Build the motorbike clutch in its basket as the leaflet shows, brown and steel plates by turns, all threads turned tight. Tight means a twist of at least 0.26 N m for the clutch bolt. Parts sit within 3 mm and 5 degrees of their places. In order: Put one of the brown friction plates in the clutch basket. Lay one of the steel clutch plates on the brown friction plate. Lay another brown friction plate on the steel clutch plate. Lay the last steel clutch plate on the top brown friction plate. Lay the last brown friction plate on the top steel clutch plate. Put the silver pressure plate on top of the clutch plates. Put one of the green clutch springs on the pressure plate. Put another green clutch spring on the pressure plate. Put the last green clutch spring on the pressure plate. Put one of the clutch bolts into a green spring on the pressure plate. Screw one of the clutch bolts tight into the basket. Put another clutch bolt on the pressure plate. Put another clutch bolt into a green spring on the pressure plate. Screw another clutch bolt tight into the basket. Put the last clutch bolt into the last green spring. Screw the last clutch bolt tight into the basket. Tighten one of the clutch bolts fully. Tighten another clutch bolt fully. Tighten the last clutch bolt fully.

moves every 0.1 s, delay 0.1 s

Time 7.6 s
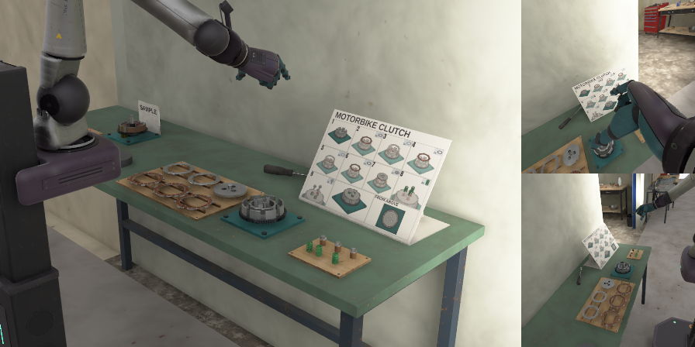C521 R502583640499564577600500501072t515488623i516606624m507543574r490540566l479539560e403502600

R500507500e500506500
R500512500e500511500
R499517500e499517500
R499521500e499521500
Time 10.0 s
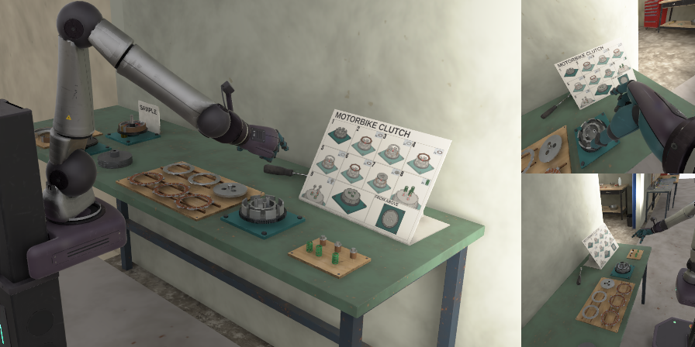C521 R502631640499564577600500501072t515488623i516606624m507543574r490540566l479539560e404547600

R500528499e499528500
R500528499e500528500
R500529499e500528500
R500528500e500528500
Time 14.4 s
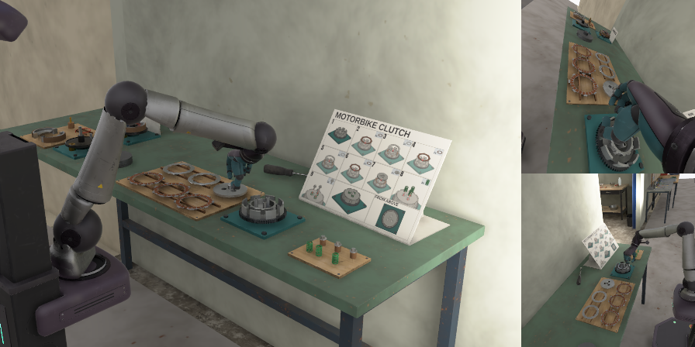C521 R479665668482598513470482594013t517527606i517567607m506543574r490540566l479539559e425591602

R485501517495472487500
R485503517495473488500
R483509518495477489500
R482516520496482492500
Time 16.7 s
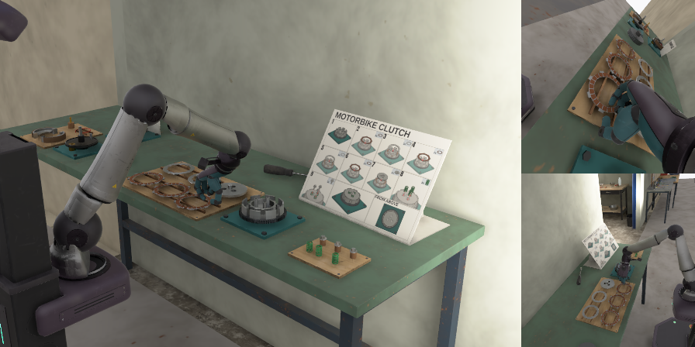C521 R461690689500600500430500572013t517527606i517567607m506543574r490540566l479539559e433595614

R491517501
R495513500
R498508500
hold
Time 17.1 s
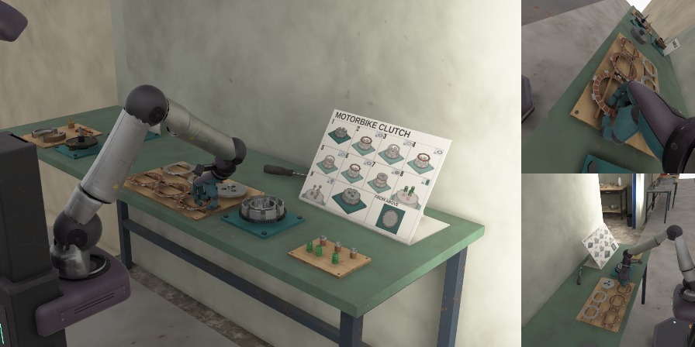C521 R459694689500600500430500572013t517527606i517567607m506543574r490540566l479539559e434596615

hold
Rt500505500i500495500
hold
hold
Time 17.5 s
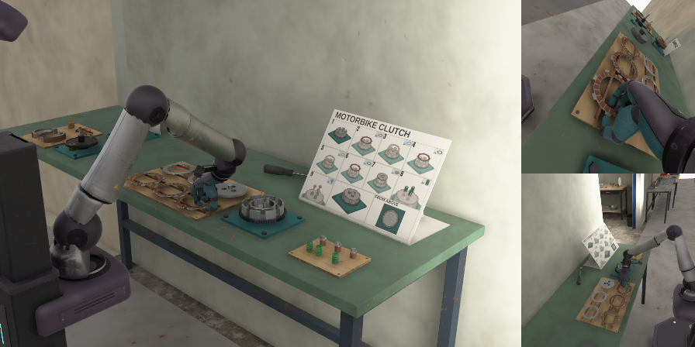C521 R459695689500600500430500572010t517529606i517565608m506543574r490540566l479539559e434596615

Ri501495500
hold
Rt500498500i500499500
Rt501500499i500499499m500500499r500500499
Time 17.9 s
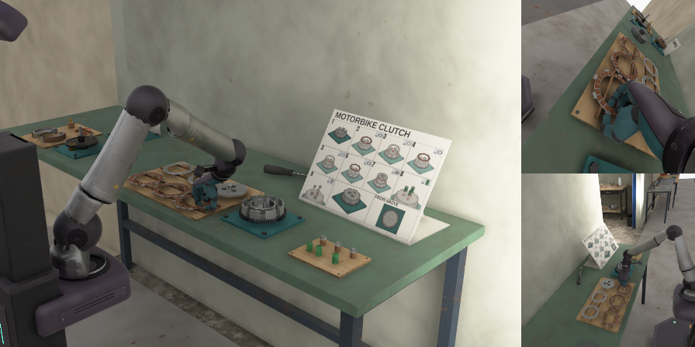C521 R459695689500600500430500572006t517531607i518561608m506543574r490540566l479539559e434596615

Rt501503498i500497498m500500497r500500497l500500497
Rt501504498
Rt500505498i501495498m500500497r500500497l501500497
Ri501495498m500500497r500500497l501501498
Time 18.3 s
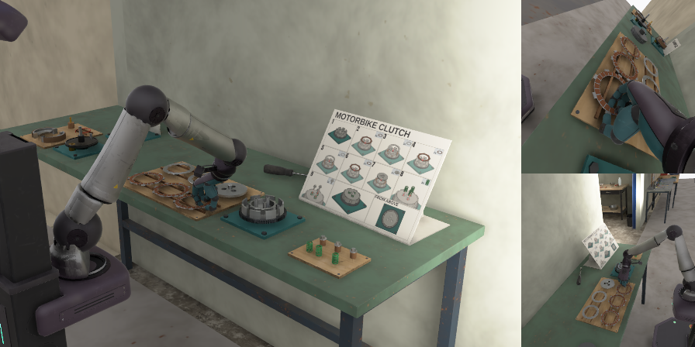C521 R459695689500600500430500572005t518532606i518561607m506543572r490540564l479540557e434596615

Rm500500497r500500497l501501498
Rt500505498m500500497r500500497l500500498
Rm500500497r500500497l500500498
Ri501495498m500500497l500500498
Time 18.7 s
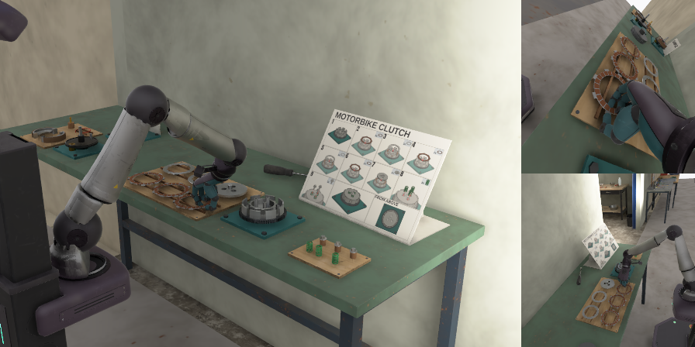C521 R459695689500600500430500572004t518533606i518560607m506543568r490540560l479540554e434596615

Rm500500497r500501497l500501498
R500499499
R501495499m500501498l500501499
R502488497
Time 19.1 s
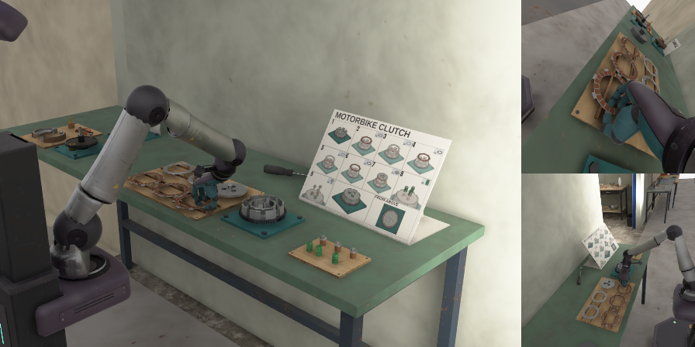C521 R459695689500600500430500572004t518533606i518561607m506543565r490541557l478541552e434596615

R505481495500502500500r499501499l500501499
R509476492500505500500
R514475490500511500500
R517478488500519500500t501503499i501494497m500501499r500502499
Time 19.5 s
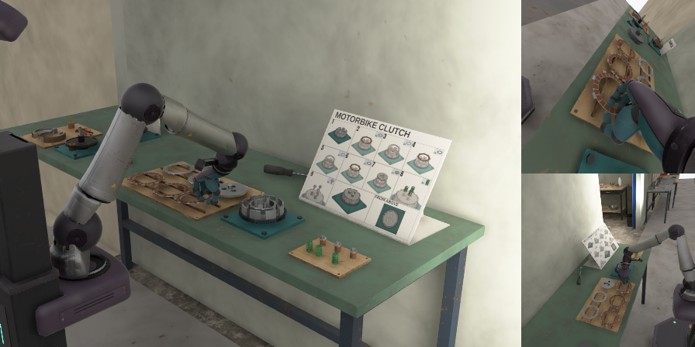C521 R461689688500600500432500574004t517533605i518561608m506544564r490541556l478542551e431594613

R519483486500526500500
R519488485500532500500
R520490484500536500500
R520491484501538500500
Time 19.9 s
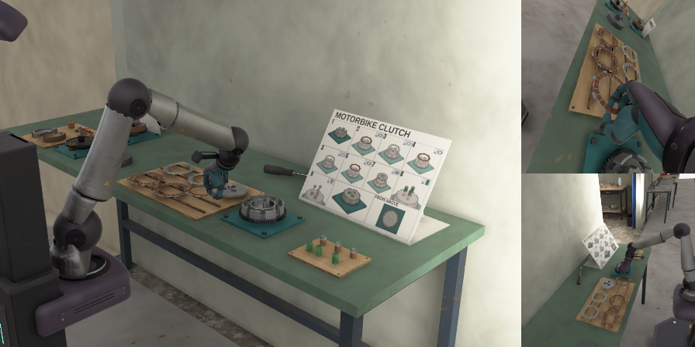C521 R467683683500600500456500590005t518533606i518561608m506545563r490543556l478542551e425591610

R520492484501538500500
R520492484500538500500
R520492484500538500500
R520492485500538500500
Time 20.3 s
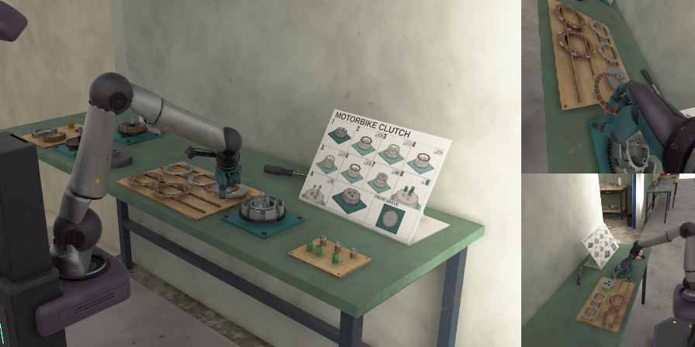C521 R474680678499600500498500600005t518533606i518561608m506545563r490543556l478542551e416587607

R520492485500538499500
R520492485500537499500
R520492484500536499500
R521493484500535500500
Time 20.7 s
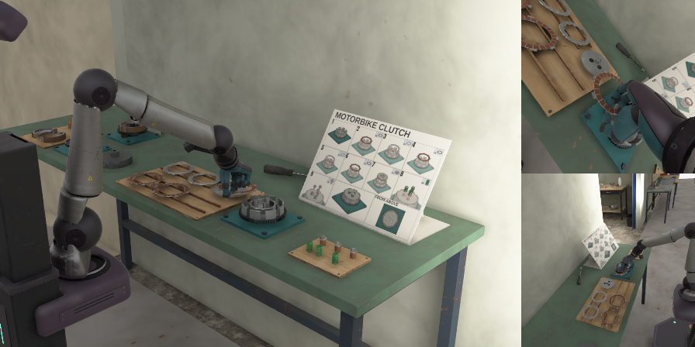C521 R480677674500600500539500592005t518533606i518561608m506545563r490543556l478542551e407585607

R521495484500531500500
R521498484500524500500
R521501485500515499500
R520503485500508499500
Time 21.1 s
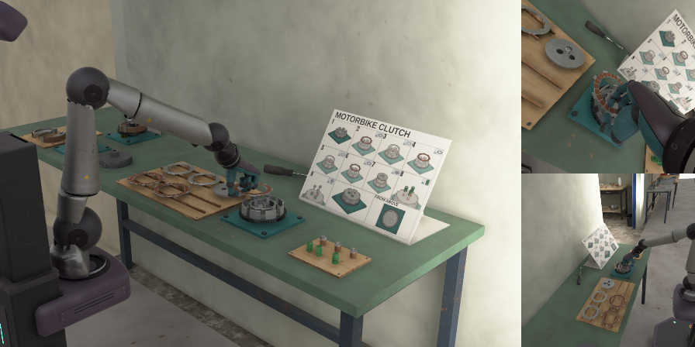C521 R487676669500600500567500574005t518533606i518561608m506545563r490543556l478542551e403584608

R517505487
R513505490
R508504494
R504502496
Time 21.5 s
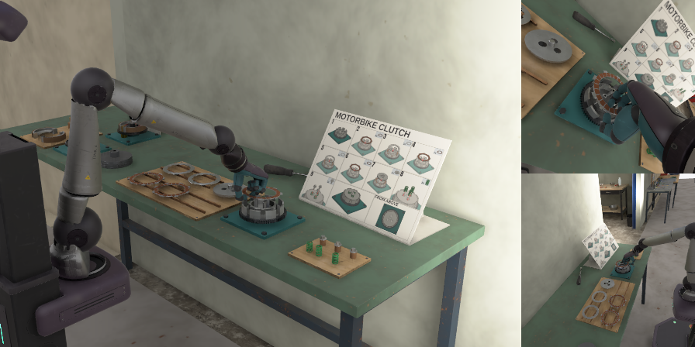C521 R492677665500600500570500571005t518533606i518561608m506545563r490543556l478542551e405584608

hold
hold
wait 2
R501506499499500501500
R501511498497501502500
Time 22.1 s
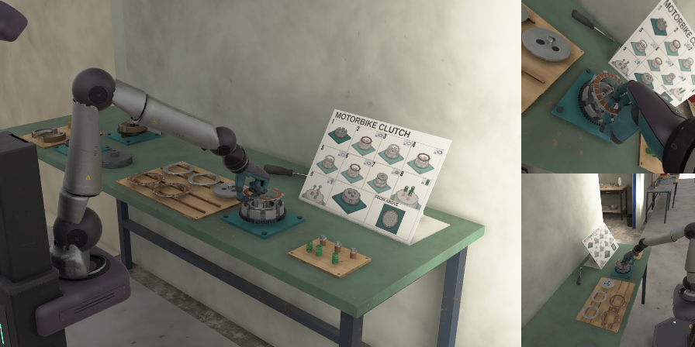C521 R493677664500600500570500571005t518533606i518561608m506545563r490543556l478542551e406584608

R501516498
R501518499
R500516499
R500513500
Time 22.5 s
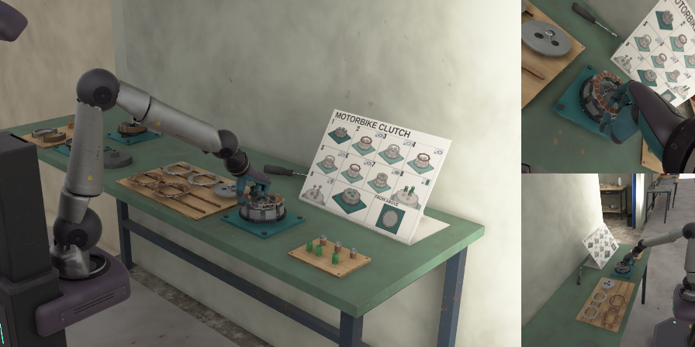C521 R493681664499600497571503571005t518533606i518561608m506545563r490543556l478542551e408585609

hold
hold
hold
Rt500502500i501495498
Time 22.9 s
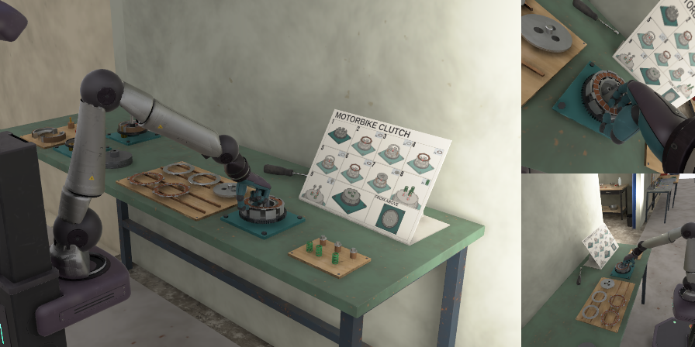C521 R494684664499600497571503571005t518533606i519560608m506545563r490543556l478542551e410585609

Rt500501500i500498499
Rt500499500i500501500
Rt500497499i500503500
Rt500495501i500504500
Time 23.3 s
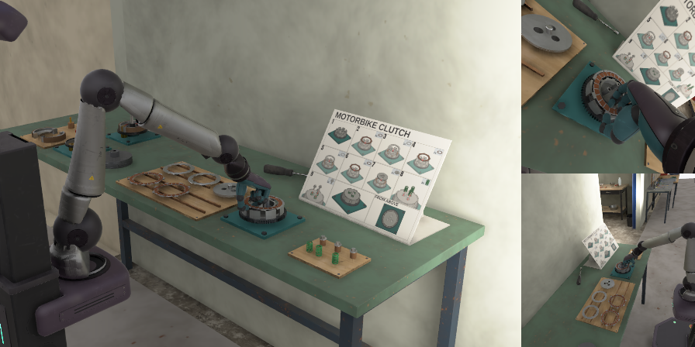C521 R494684664499600497571503571006t518532606i518561608m506545563r490543556l478542551e410585609

Rt500496501
Rt500499500i499503500
Rt500500499
hold
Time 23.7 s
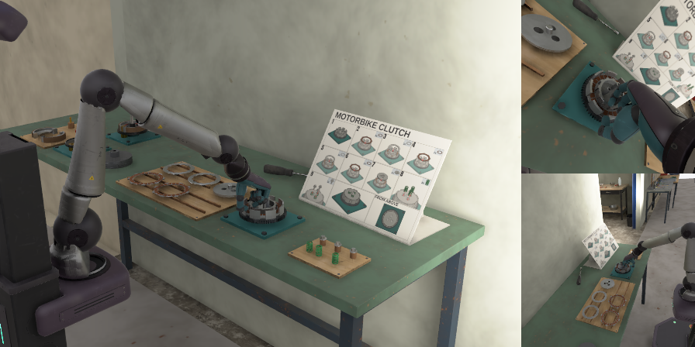C521 R494684664499600497571503571012t518528607i518565607m506545563r490543556l478542551e410585609

R500498499
R500495499
R500491499m500499502r500499501l500499501
R499490500m500499505r500499502l501497503
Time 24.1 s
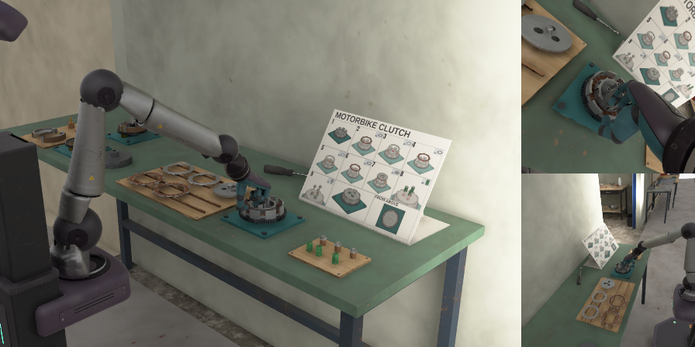C521 R494683664499600497571503571013t518528606i518566607m506545563r490543556l478542551e410585609

R499493500t499500500m500500506r500498506l501497504
Rm500500506r500499504l501499505
Rm500500506r500497504l500500504
Rm500499505r500498503l500500502
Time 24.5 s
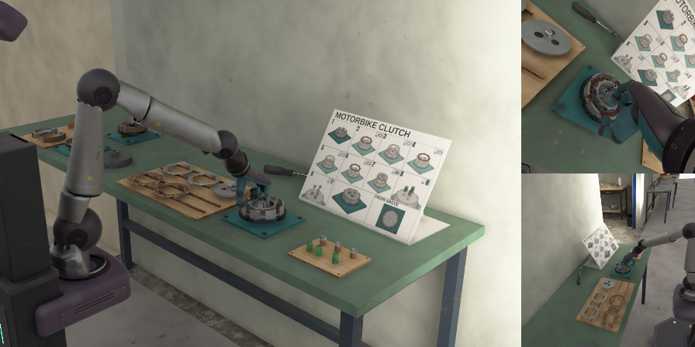C521 R493681664499600497571503571012t518528606i518566607m506545569r490541560l479539555e408585609

Rr500499503l500500502
Rr500500502
Rm500500501r500500502l500500502
Rr500500502
R499499501499499500500t500499500i500501500r500501501
R499496503499498500500r500501501l501500501
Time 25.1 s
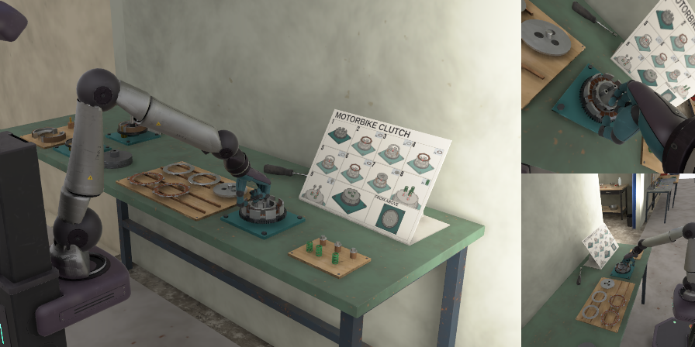C521 R493681664499600497571503571012t517528606i518566607m506543574r490539565l478539559e408585609

R496494511499493500500
R491493522499485500500
R485496535499476500500
R481499545498469501500
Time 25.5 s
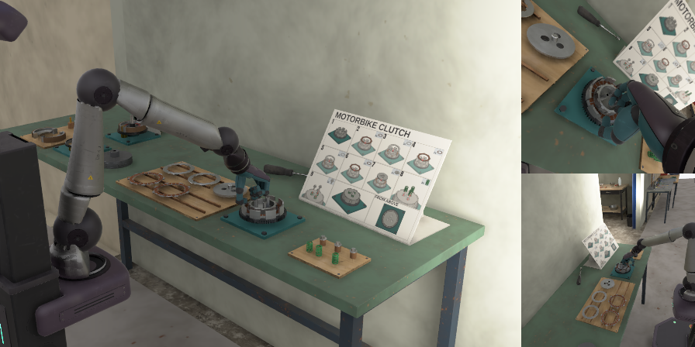C521 R492679666499600496566504575013t517527606i518567607m506544574r490540566l479539560e408585609

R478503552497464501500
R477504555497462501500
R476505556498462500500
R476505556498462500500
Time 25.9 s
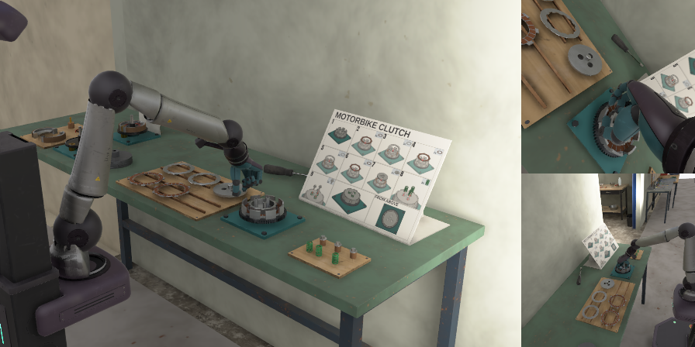C521 R486679682500600493534507594013t517527606i518567607m506544574r490540566l479539560e416587612

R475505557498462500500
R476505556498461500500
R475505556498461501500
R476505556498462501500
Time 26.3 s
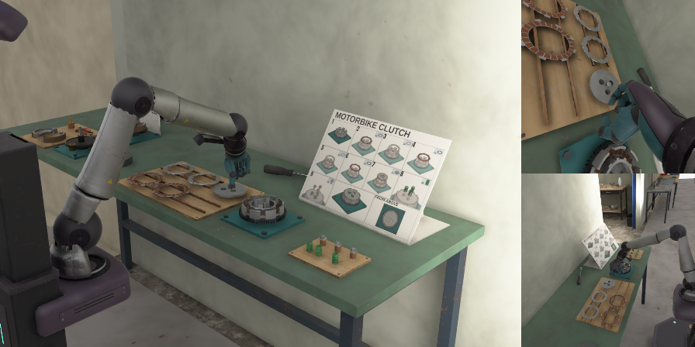C521 R478680700504599491492510599013t517527606i518567607m506544574r490540566l479539560e427593618

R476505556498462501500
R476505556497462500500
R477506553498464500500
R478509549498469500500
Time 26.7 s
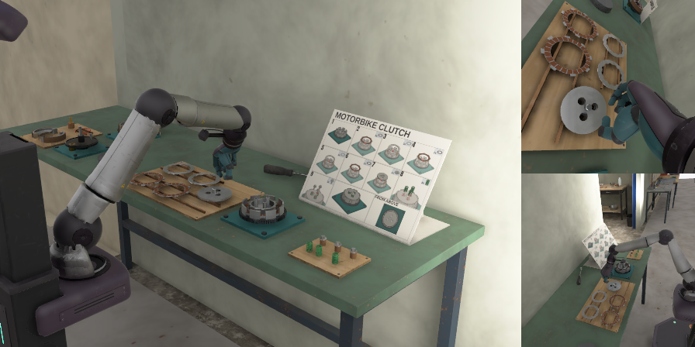C521 R470681718507599490451512586013t517527606i518567607m506544574r490540566l479539560e438602630

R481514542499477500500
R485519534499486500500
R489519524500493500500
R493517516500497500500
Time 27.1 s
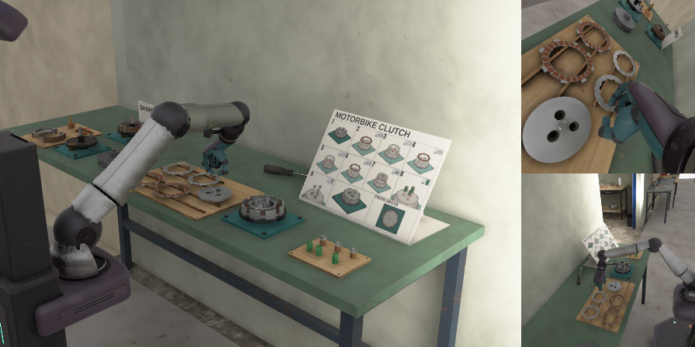C521 R464685733510599491428514568013t517527606i518567607m506544574r490540566l479539560e442614645

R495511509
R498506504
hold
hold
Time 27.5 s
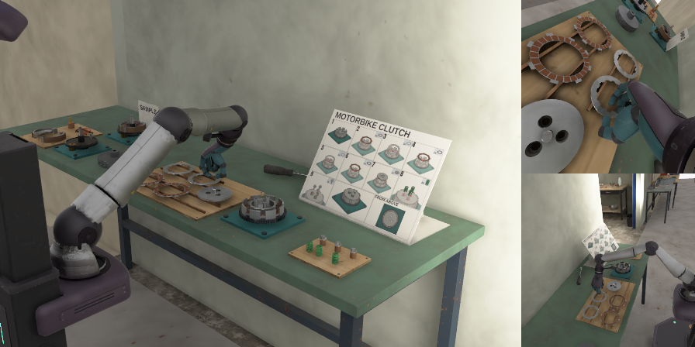C521 R462689738510599491426514566013t517527606i518567607m506544574r490540566l479539560e443618649

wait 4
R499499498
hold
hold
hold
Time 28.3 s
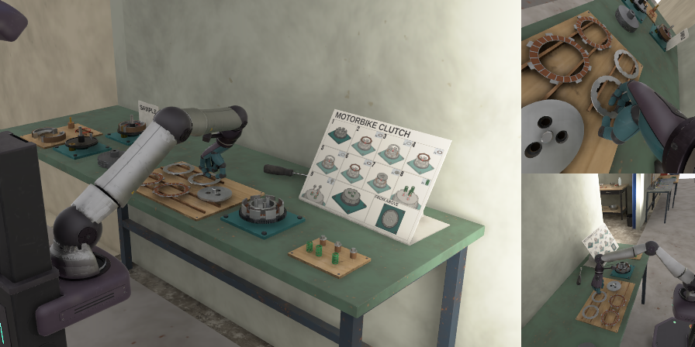C521 R462689738510599491426514566013t517527606i518567607m506544574r490540566l479539560e443618649

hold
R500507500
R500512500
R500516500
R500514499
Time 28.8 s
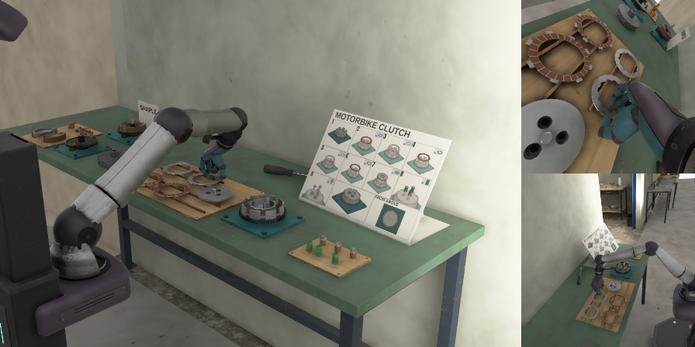C521 R462692738510599491426514566013t517527606i518567607m506544574r490540566l479539560e443618649

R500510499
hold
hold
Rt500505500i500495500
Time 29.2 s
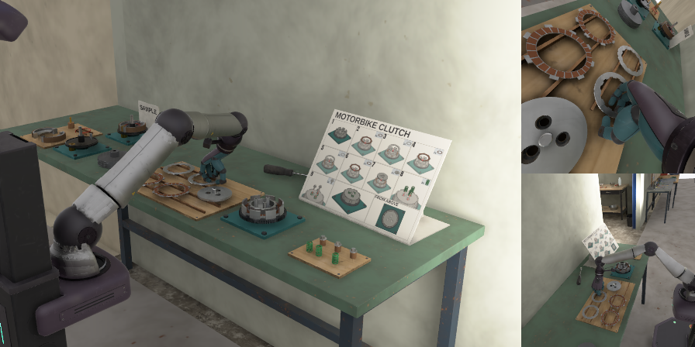C521 R462695738510599491426514566013t517527606i518567607m506544574r490540566l479539560e444619650

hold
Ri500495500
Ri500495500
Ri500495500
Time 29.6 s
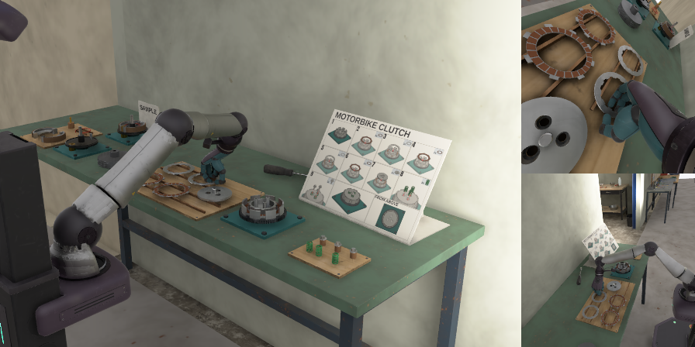C521 R462695738510599491426514566006t517532606i518562608m506543574r490540566l479539560e444619650

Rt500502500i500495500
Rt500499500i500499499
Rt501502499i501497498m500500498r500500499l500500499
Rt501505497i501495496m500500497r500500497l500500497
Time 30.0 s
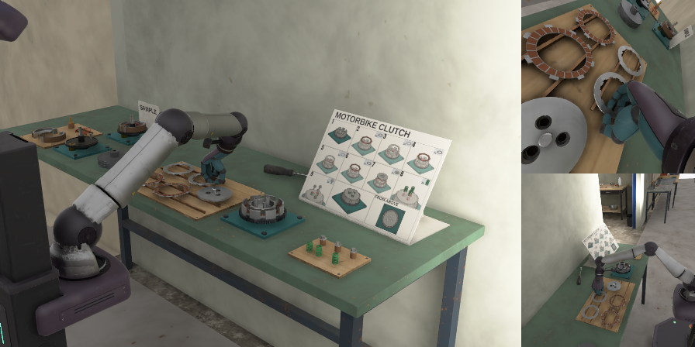C521 R462694738510599491426514566005t517531606i518559608m506543574r490540566l479539560e444619650

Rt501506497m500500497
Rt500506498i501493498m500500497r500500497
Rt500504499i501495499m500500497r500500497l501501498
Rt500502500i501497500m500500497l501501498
